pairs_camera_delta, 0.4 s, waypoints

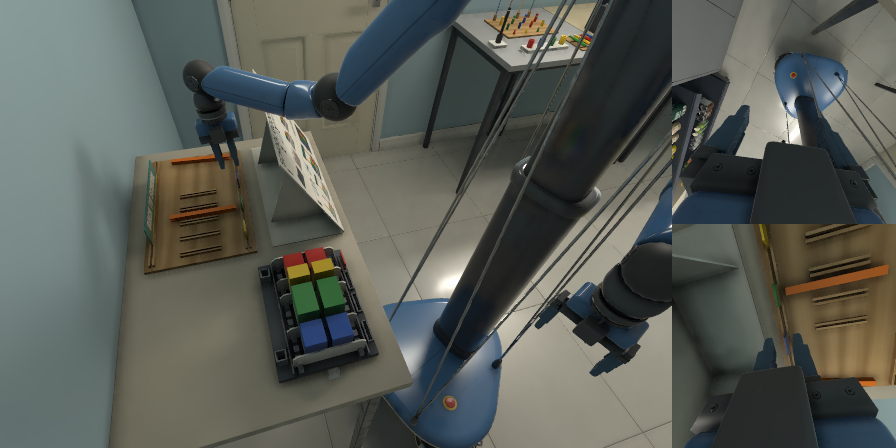R -285 -167 983, 10 75 66, -97 23 -12, 27. L 407 207 641, -3 65 76, -61 -61 51, 94. Base. Camera 762, 3 -65 -76

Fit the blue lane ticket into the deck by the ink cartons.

R: position x=-6 y=+2 z=+52 rotation rx=+0.3 ry=+2.6 rz=-3.4 | L: position x=+0 y=+0 z=+0 | base forward=+0 left=+0 turn_left=+0.0
